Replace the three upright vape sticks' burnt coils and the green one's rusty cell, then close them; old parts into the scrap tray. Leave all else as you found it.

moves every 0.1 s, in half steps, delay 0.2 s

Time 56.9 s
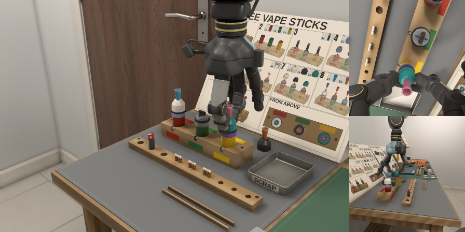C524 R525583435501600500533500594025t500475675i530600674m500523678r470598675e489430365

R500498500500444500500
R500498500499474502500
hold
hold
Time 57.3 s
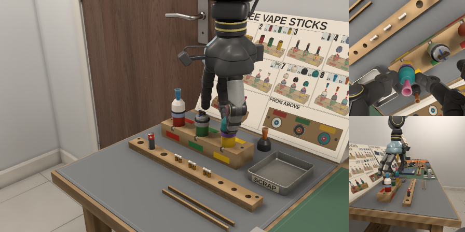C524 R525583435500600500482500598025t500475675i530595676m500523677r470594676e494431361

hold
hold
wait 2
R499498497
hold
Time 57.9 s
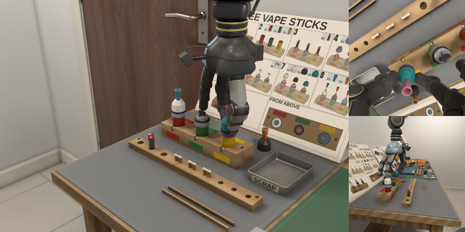C524 R525583435500600500482500598025t500475675i530594676m500523677r470594676e494431361

hold
R500498500500504500500t500512496m500481493
R500496500500512500500t500504499m500493498
R498496499500532500500t500499500m500501500
R498498499500556500500
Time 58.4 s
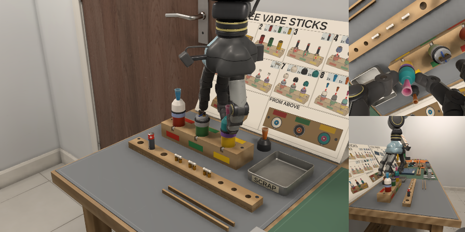C524 R525583435500600500484500599025t500475675i530594676m500523678r470594676e494431361

R500498500500578500500t500499500e473492520
R500500500500592500500m500500499
R501500498500598500500t500497500i500504498m500502500r500504498
R500500500500600500500t500493500i500511494m500506500r500511495
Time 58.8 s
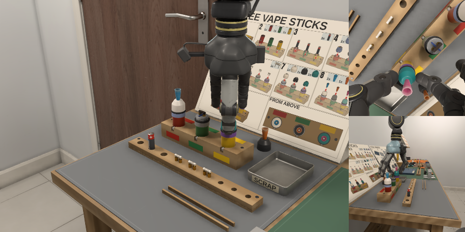C524 R525582435500600500531500595029t500473676i530594676m500525678r470594676e488429365

R500500500500600500500t500493500i500520489m500507500r500519490
R500500500500598500500t500496500i500520488m500504500r500517490
R500500500500598500500i500517489r500515490
R500500500500598500500i500511492r500512491
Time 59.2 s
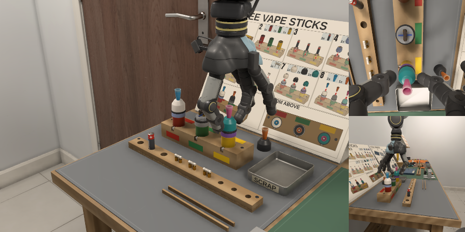C524 R525582435500600500588500547041t500467676i530609669m500531678r470608669e480428372

R501500498500596500500t500503500i500507494m500498500r500510492e469500525
R499500497498586499500t500505500m500495500
R500498500498572499500t500505500i500502498m500492500
R499498502500546500500t500505500m500496500
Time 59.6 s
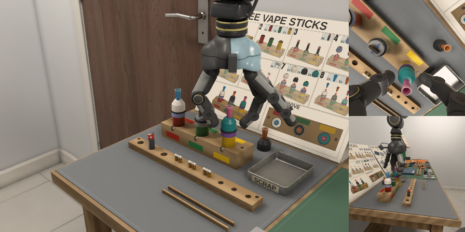C524 R525582435500600500597500475040t500467676i530622659m500531678r470623659e473428378

R500500500500520500500t500505500m500496500
R501500498500500500500t500505500m500501500
R500500500500478500500t500502499i500502498m500495499r500499501
R501500498500446500500t500505498i500499501m500490497r500495505
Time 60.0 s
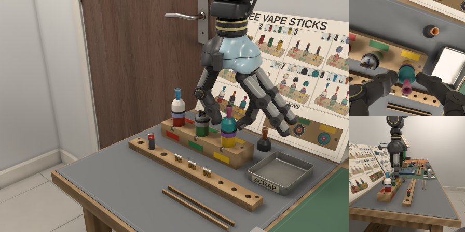C524 R525582435500600500585500448029t500473676i530622660m500525678r470624657e471428380

R501500498500420500500t500507497i500495504m500485495r500493506
R500500500500408500500i500492506m500488496r500492506
R500500500500402500500t500508497i500491507m500488496r500492506
R500500500500400500500t500508498i500492506r500492506
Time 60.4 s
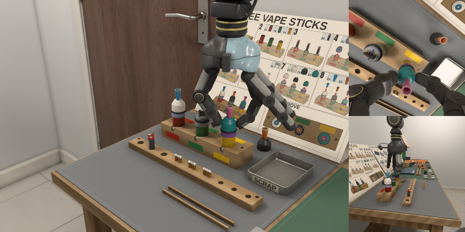C524 R525582435500600500600500491026t500474675i530618663m500523677r470619662e476428376

R500498500500402500500i500492505r500492505
R500498500500402500500i500496502r500492505
R500500500500402500500i500497502r500492505e543506465
R500500500500402500500i500494503r500492505
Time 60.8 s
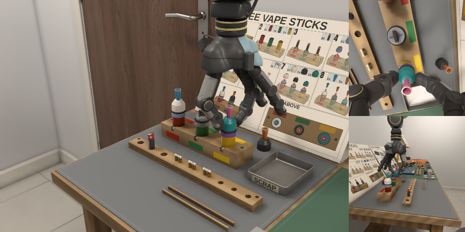C524 R525582435500600500579500562026t500474675i530607670m500523677r470609669e483429369

R500498500501402503500r500492505
R500498500499408502500i500496502
R500500500500422500500i500496502r500497501
R498500499500446500500t500504499i500498501m500493498r500500499
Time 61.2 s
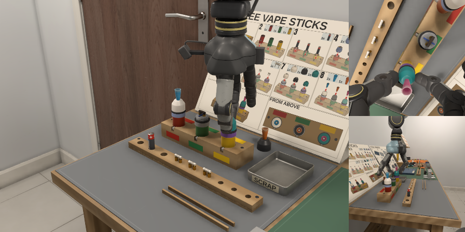C524 R525582435500600500515500599026t500474676i530601674m500523677r470600674e492431362

R500500500500480500500t500501500i500501500m500499500r500502499
R500500500500514500500t500499500i500502499m500501500
R500500500500544500500
R498500499502568501500t500499500m500501500
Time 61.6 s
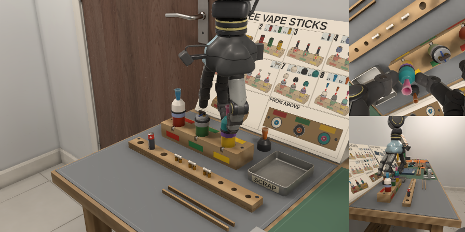C524 R525582435500600500485500599028t500473676i530601674m500524678r470600674e494431361

R498500499500586500500t500499500
R500500500500596500500t500495500m500504500
R500500500500598500500t500494500i500511493m500506500r500512493
R501498498500598500500i500515490r500515490
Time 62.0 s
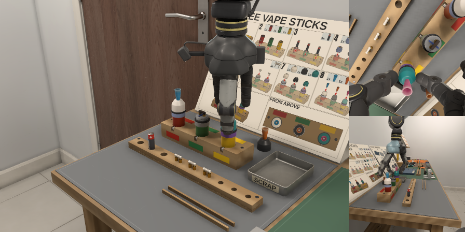C524 R525582435500600500539500592031t500472676i530601674m500526678r470600674e487429366

R501498498500598500500i500516489r500514491
R500500500500598500500i500513490m500501500r500511492
R500500500500598500500i500509493r500510492
R500500500500598500500t500501500i500506495r500507493
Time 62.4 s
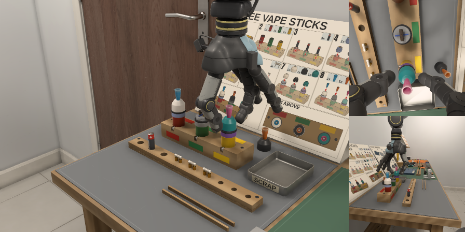C524 R525582435500600500591500540042t500467676i530617663m500532678r470616665e479428373

R498500499500592500500t500504500m500497500e472500523
R500500500500584500500t500505500m500493500r500503497
R500500500500562500500t500505500m500490500
R500500500498536499500t500505500m500495500
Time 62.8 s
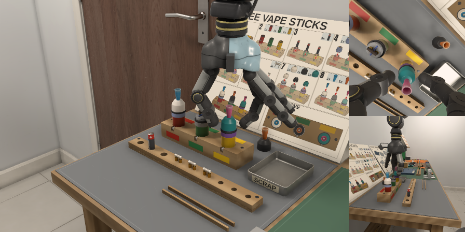C524 R525582435499600500595501469039t500468676i530624657m500530678r470620661e473428378

R500500500498512499500t500505500m500496500
R500500500500492500500t500502499m500497499
R500500500500464500500t500504498i500496503m500492497r500502498
R501500498500434500500t500507497i500493506m500487495r500497502
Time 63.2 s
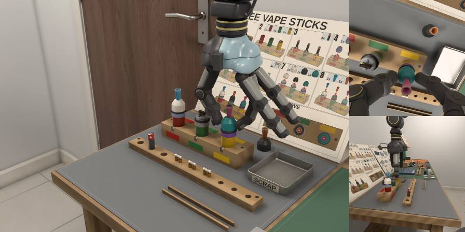C524 R525582435500600500586500449029t500473676i530624657m500525678r470621661e471428380

R500500500500414500500i500492506m500487496r500493505
R500498500500404500500t500508498i500492506m500487496r500493505
R500498500500402500500t500507498i500492506r500496503
R498498499500402500500i500492505r500499500
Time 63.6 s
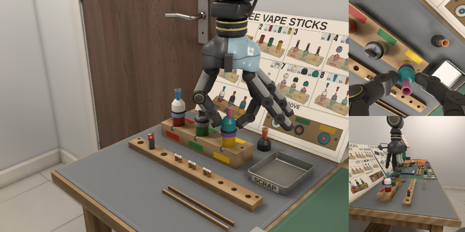C524 R525582435500600500600500498026t500473675i530617663m500523677r470612668e477428375

R498498499502402501500i500492505r500501499
R500498500502402501500i500492505
R500498500500402500500i500492505r500503498
R500498500500402500500i500492505
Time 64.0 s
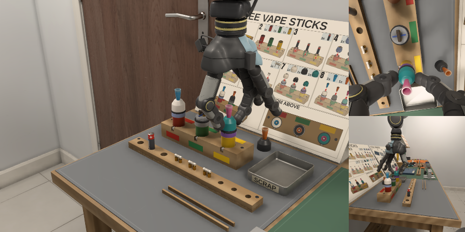C524 R525582435500600500574500568026t500474675i530607669m500523678r470604673e484429368

R500498500500402500500i500492504e542510465
R500498500500412500500
R500498500500428500500
R498498499500456500500i500497501
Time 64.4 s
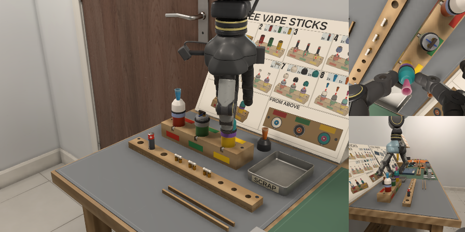C524 R525582435500600500508500600026t500474675i530598675m500523678r470604673e492431362

hold
hold
R500498500500504500500t500506498m500489497
R501498498500512500500t500503499m500496499r500501499
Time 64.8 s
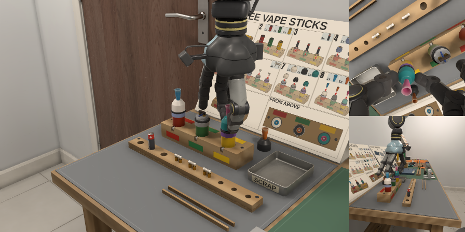C524 R525582435500600500481500598026t500473675i530594676m500523678r470604673e494431360

R501500498500534500500t500499500i500501500m500501500r500501500
R498500499499558502500
R498498499499578502500t500499500r500502499
R500500500500592500500t500499500m500500499
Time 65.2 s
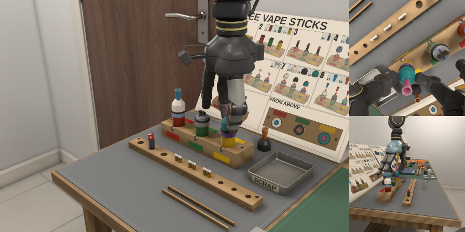C524 R525582435500600500499500600029t500473675i530595676m500525678r470603673e492430362

R500500500500598500500t500497500i500501499m500502500r500501500
R501500498500600500500t500494500i500508496m500506500r500505497
R501498498500600500500i500517491m500507500r500509494
R498500499500598500500i500517490m500505500r500515489
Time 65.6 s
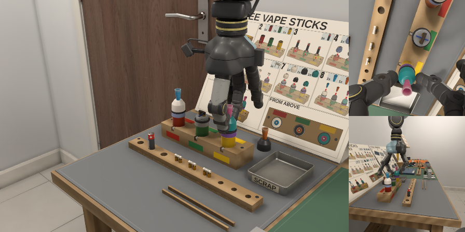C524 R525582435500600500564500577032t500471675i530596676m500526678r470605672e484428369

R498500499498598499500i500516489m500502500r500511492e468498526
R500500500498598499500i500513490r500506496
R502500501500596500500t500502500i500511491m500498500r500508493
R500500500500586500500t500505500m500495500
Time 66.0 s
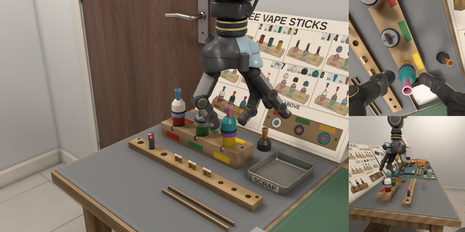C524 R525582435500600500599500511042t500466675i530616664m500532678r470618663e477428375

R500500500500572500500t500509500m500491500
R501500498501546498500t500501500m500498500r500503497
R501500498501520498500t500504499i500497503m500494498r500500499
R500500500500500500500t500506498i500493506m500490497r500496504
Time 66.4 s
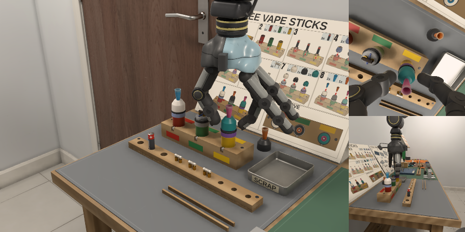C524 R525582435499600500588501452031t500472675i530624657m500526678r470623659e471428379

R500500500500478500500t500509498i500493506m500487497r500493506
R500500500500446500500i500492506m500489497r500493506
R500498500500420500500t500508498i500492506r500492506
R500498500500408500500i500492506m500489496r500494504
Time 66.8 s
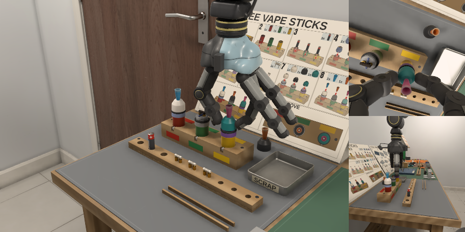C524 R525582435500600500591500459026t500473675i530618662m500523677r470617664e473428378

R500498500500402500500i500492505r500495503
R500498500500400500500i500492505r500495503
R500500500500402500500i500492505r500494504
R500500500500402500500i500492505r500494504
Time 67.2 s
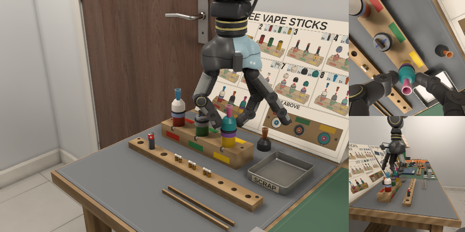C524 R525582435500600500596500529026t500474675i530608669m500523677r470609670e480428372

R500498500500402500500
R500498500500402500500r500499500
R500498500500402500500
R500498500500408500500r500500499
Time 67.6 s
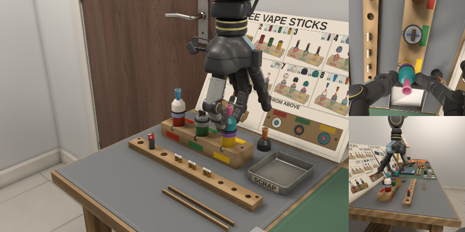C524 R525582435500600500550500587026t500474675i530600675m500523677r470603673e487429366

R500498500500422500500r500497501
R500500500500446500500t500504499m500494498r500498501e528508478
Rt500501500m500499500r500501500
R498498499499514502500t500499500m500501500
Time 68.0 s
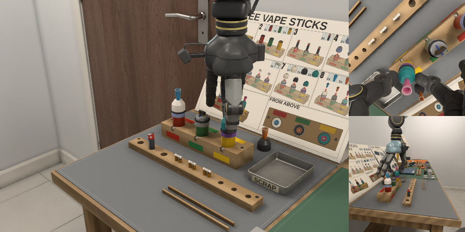C524 R525582435500600500488500599026t500474675i530599675m500523677r470601673e494431360

R498498499500544500500
R500500500500568500500t500499500m500501500
R498500499500586500500t500499500
R500500500500596500500t500495500m500504500
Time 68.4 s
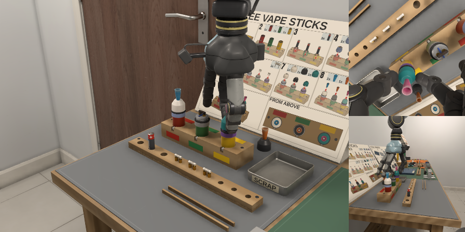C524 R525582435500600500505500600030t500472675i530599675m500525678r470603673e491430363

R498500499500598500500t500495500i500512492m500506500r500511493
R501500498500598500500i500515491r500514491
R501500498500598500500t500497500i500516490r500517488
R500500500500598500500i500514490r500510492
